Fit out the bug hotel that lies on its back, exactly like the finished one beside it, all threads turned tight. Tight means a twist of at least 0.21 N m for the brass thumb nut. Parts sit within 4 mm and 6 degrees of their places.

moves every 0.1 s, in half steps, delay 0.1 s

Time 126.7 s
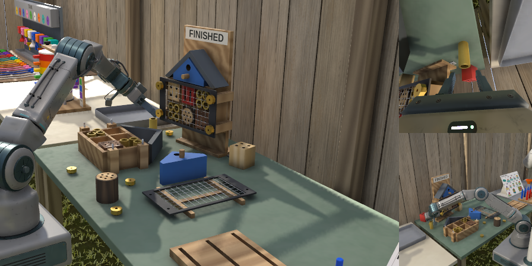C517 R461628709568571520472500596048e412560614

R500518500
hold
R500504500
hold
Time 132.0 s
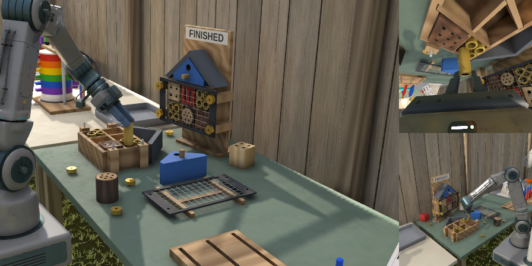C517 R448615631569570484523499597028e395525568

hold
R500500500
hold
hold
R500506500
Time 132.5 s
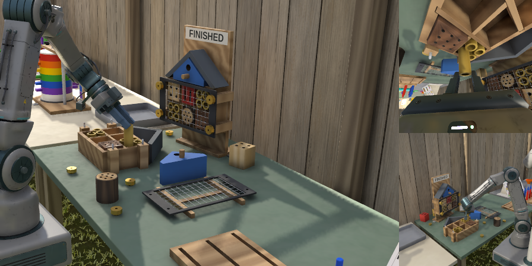C517 R448616631569570484523499597028e395525569

R499512499
R499524499
R500534497
R501540499
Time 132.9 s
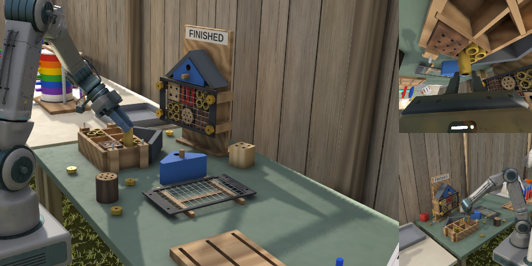C517 R448619631569570484523499597028e396525570

R500540500
R500534500
R499528499
R500518500
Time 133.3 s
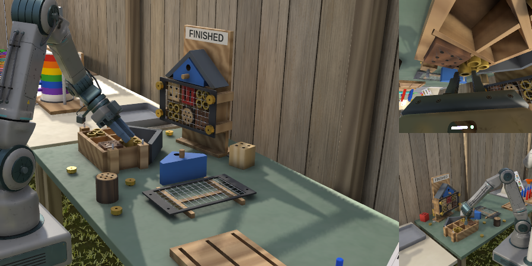C517 R448627631569570484523499597028e398527575

R500510500
R500504500
hold
R500500500
hold
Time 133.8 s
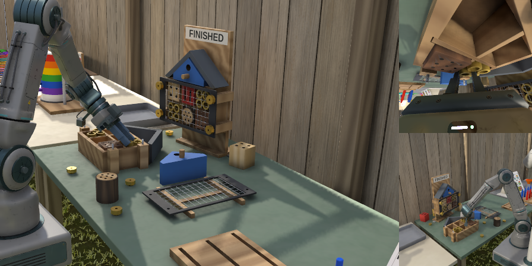C517 R448629631569570484523499597028e399528576

R501500499499500499510
R501500499499500499505
R500498500
R500488500
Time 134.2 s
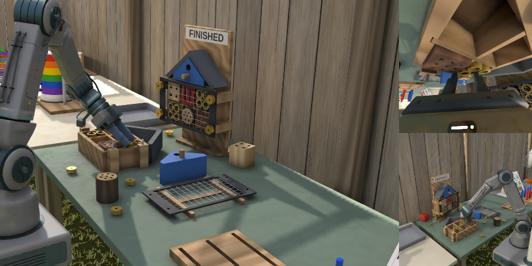C517 R448629631570570484523500597033e399528577

R500476500
R500456500
R501440499501500501500
R512440492503500506500
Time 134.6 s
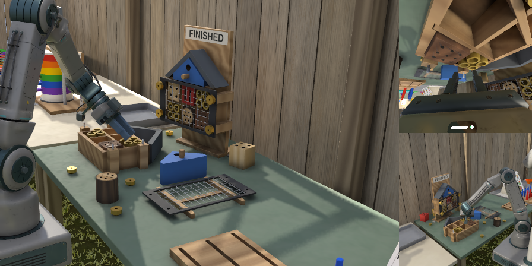C517 R448622631570570484523499597033e397527574

R525450486504500513500
R542468475506500522500
R556480466507500529500
R564490461507500534500
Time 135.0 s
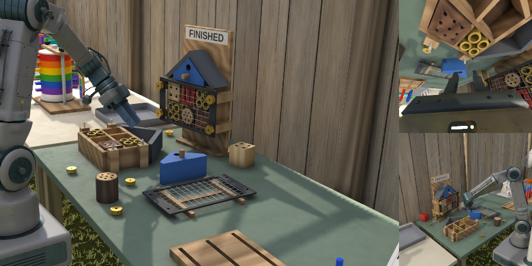C517 R455613627561578486523499597033e395524564

R569496460508500536500
R571500460509500537500
R570500458509500537500
R569504460508500536500
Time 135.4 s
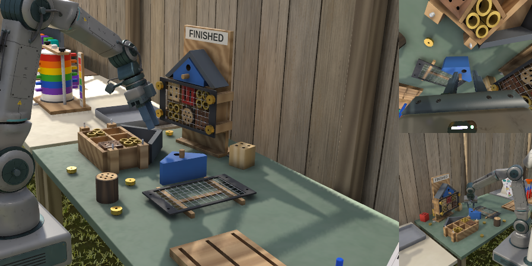C517 R469612618537593492524499597033e399523559

R567508458508498536500
R563512462508498536500
R557516465507500532500
R542524472506500524500
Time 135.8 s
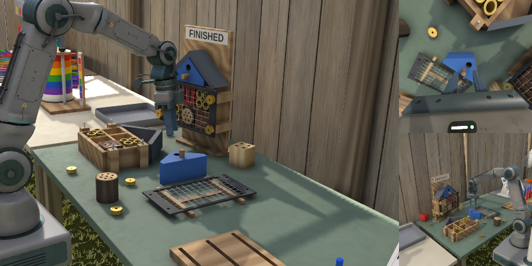C517 R483614610511599498524500597033e410526559

R531530480505500517500
R518528490502500509500
R507522496
R500510500
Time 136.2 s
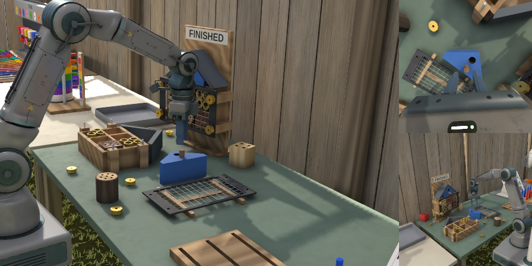C517 R489620606500600500524500597033e420530560

hold
hold
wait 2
R499506501
R500512503
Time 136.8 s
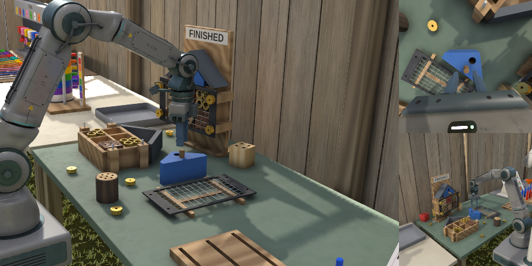C517 R489621606501600500524500597033e421530560

R500524503499498501500
R500532503
R500534503
R500528500
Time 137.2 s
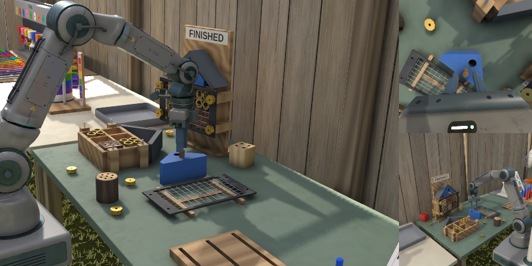C517 R489626607500600500523500597033e423531562

R499520499
R500512500
hold
R500502500
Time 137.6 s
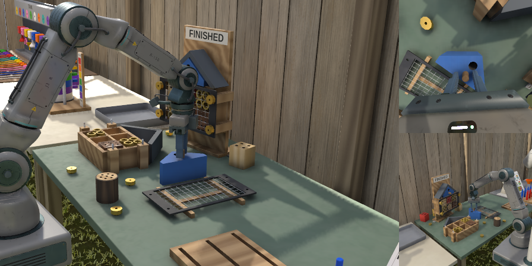C517 R489630607500600500523500597033e424532562

R501500499500500500476
R501500499
R500500500
hold
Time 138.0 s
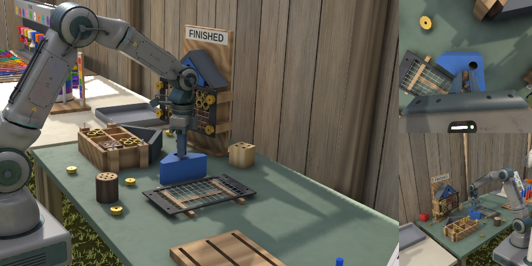C517 R489630607500600500523500597015e425532562

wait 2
R500490500
R500474500
R499448501501502499500
R495428507501504499500
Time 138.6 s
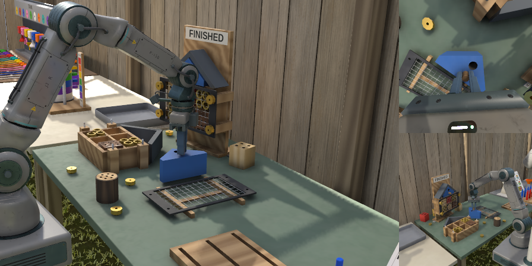C517 R489627607500600500523500597015e424532562

R488420516500514500500
R482426527500522500500
R476440536500530500500
R472456541501536501500
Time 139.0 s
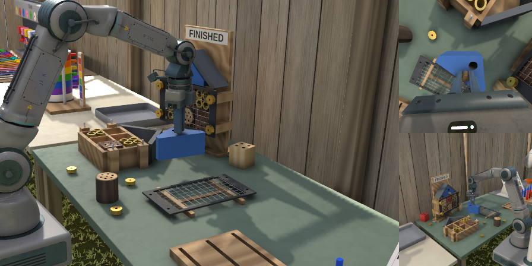C517 R486611611501600500535500594015e418529561

R471470545501538501500
R469476544500538500500
R469480544500538500500
R469484544500538500500
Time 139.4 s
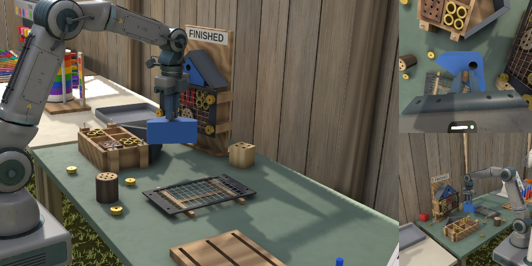C517 R480605620500600500560500580015e415528563

R469488547500538500500
R469490547500538500500
R468492545501538501500
R468494545501538501500
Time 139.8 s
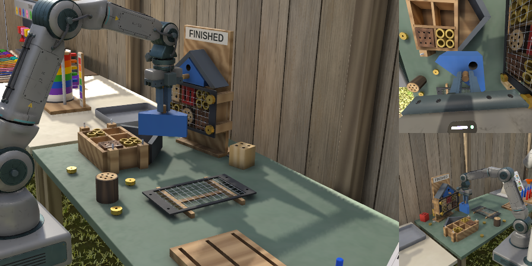C517 R473602630500600500580500560015e413529567

R468494545500538500500
R469496547500536500500
R469496547501536499500
R469498544500538500500
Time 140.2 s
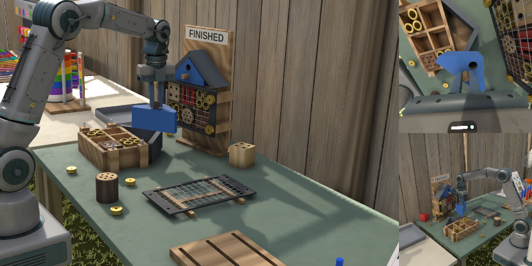C517 R466602640500600500593500536015e412530572

R469498544500538500500
R469500544501538501500
R469502544503538500500
R469506544500538500500
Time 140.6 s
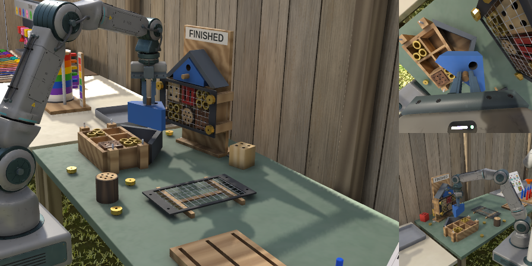C517 R460602650500600500600500508015e411531577

R472510541500536500500
R476512536500532500500
R480520529500524500500
R485528522500516500500
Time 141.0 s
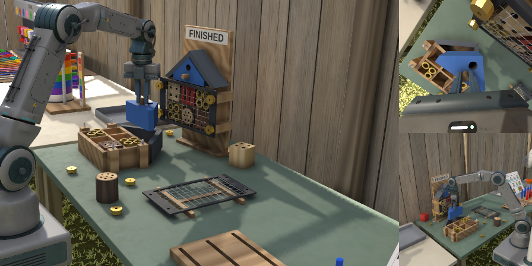C517 R454604658500600500598500482015e410534583

R492526512500510500500
R497518503
R500510500
hold
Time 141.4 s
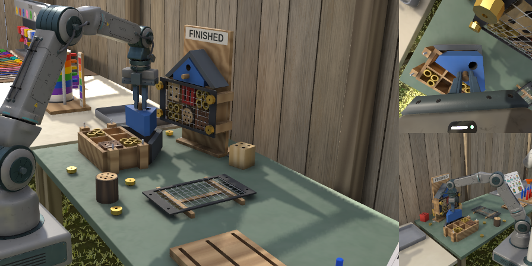C517 R453610660500600500597500476015e410535585

hold
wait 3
R499500499
R499504499
R499506499
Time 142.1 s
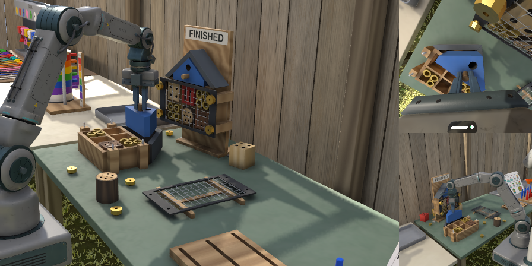C517 R453610660500600499597500476015e410535585

R500506500
R500504500
R500506500
R499506499
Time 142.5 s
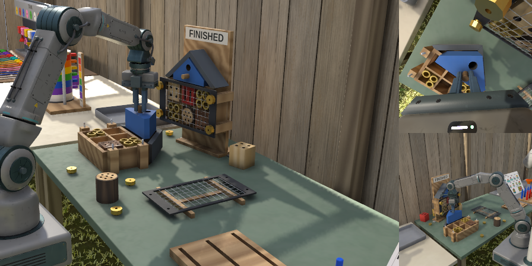C517 R452612660500600499597500476015e410535586

R499506499
R500506500
R501508499
R501508499
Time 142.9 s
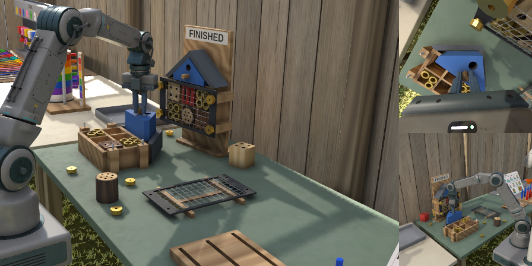C517 R452614660500600499597500476015e410535586

R500504500
hold
R500500500
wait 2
R500504500
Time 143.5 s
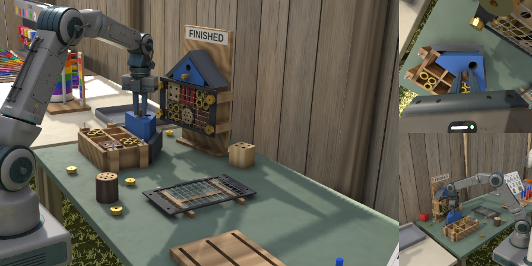C517 R453615660500600499597500476015e411536586

R499510499
R499522499
R500532500
R500538500
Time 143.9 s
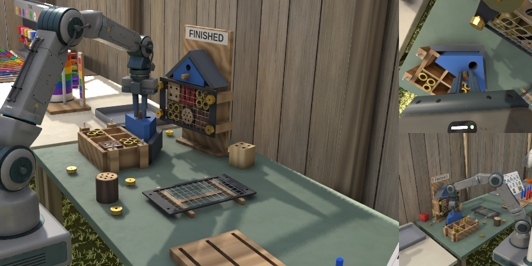C517 R452617660500600500597500476015e411536586

R500538500
R499532499
R500524500
R500516500
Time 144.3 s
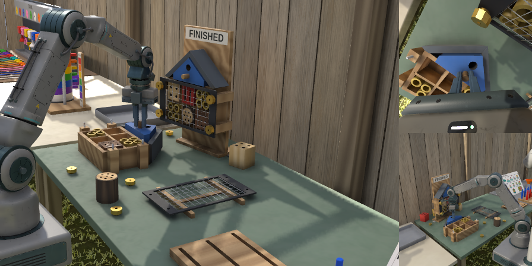C517 R452626660500600500597500476015e412537588

R500510500
hold
hold
hold
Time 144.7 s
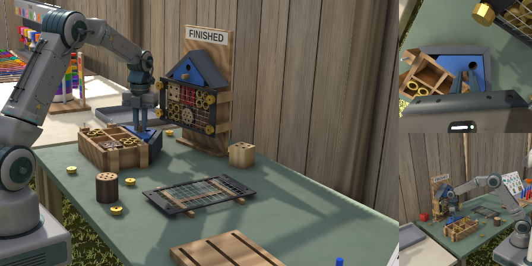C517 R452628660500600500597500476015e412538589

R500500500499500501510
R500500500500500500509
hold
hold
R501494499
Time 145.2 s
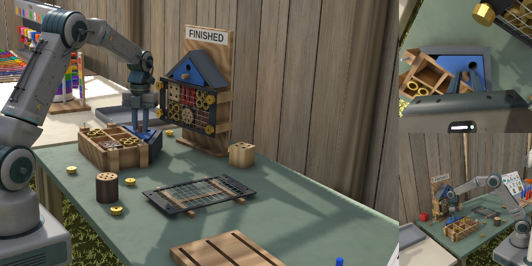C517 R452628660500600500597500476024e413538589

R501486499
R499468499
R500450500
R500442500
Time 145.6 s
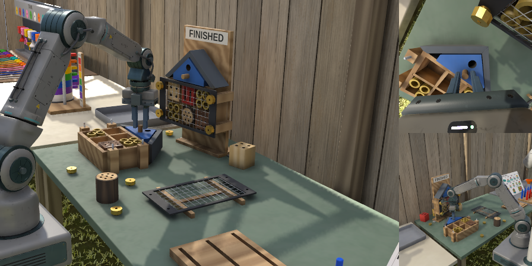C517 R452625660500600500597500476024e412537588

R500446500
R499466499
R500492500
R501508501
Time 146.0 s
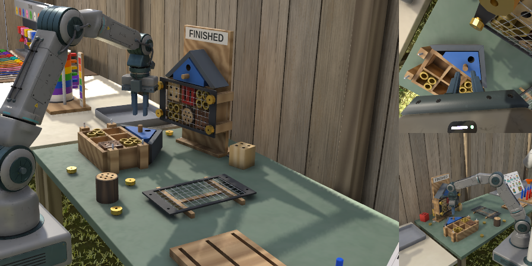C517 R452615660500600500597500476024e411536586

R500516500
R499514499
hold
hold
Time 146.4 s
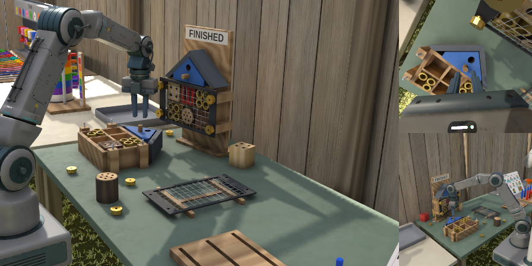C517 R452617660500600499597500476024e411536586

hold
R500498500
R500490500e498492504
R500480500e498482504
R500472500e500472503
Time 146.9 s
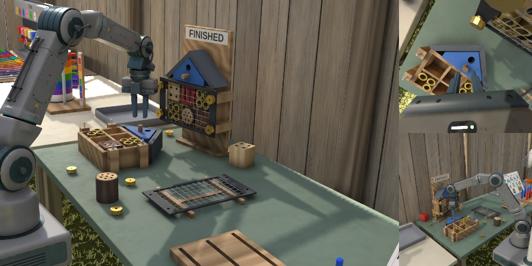C517 R452616660500600499597500476024e411535586

R501464499e501464501
R501456499e500458500
R501448499e500456500
R500450500e500458500
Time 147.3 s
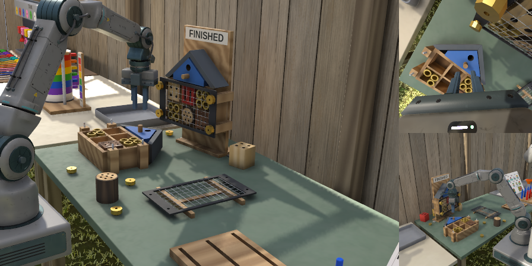C517 R452608660500600499597500476024e411528586

R500456500e500460500
R500460500e500460500
R500460500e501460501
R500460500e501460501
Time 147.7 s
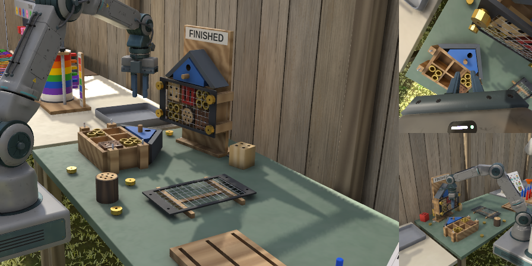C517 R452599660500600499597500476024e410519586

R501460499e501460501
R501458499e500460500
R500460500e500460500
R500462500e501460501
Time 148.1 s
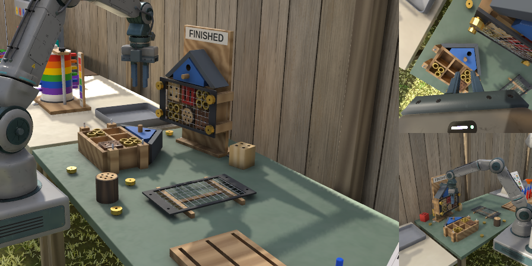C517 R453590660500600499597500476024e410510586

R500460500e501460501
R500458500e500460500
R499460499e499460501
R500460500e499460501
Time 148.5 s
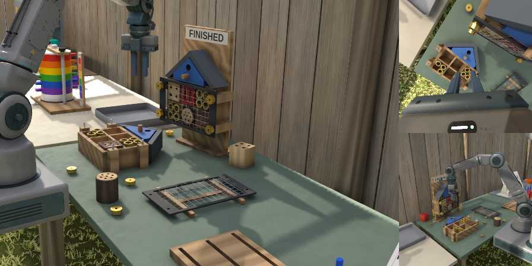C517 R452581660500600499597500476024e410502586

R500462500e501460501
R500460500e501460501
R501460499e501460501
R500458500e500460500
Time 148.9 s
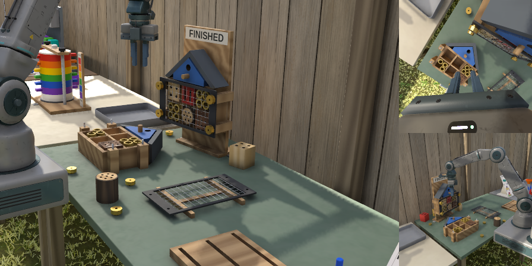C517 R452573660500600499597500476024e410493586

R500460500e501460501
R500460500e501460501
R500462500e501460501
R499460499e500460500
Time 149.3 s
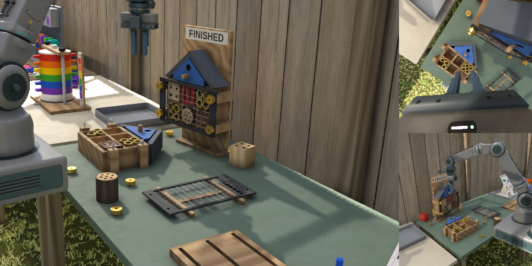C517 R452564660500600499597500476024e410484586

R500464497e500460500
R501470499e501462504
R500482500e501472504
R500492500
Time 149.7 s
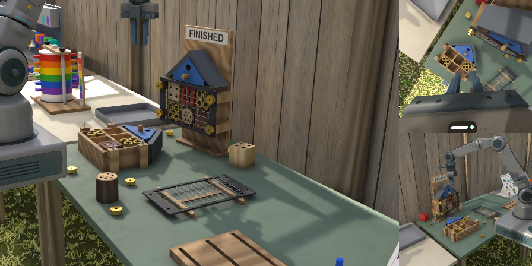C517 R453556660500600499597500476024e410476586

hold
R500498500
hold
hold
B498500500
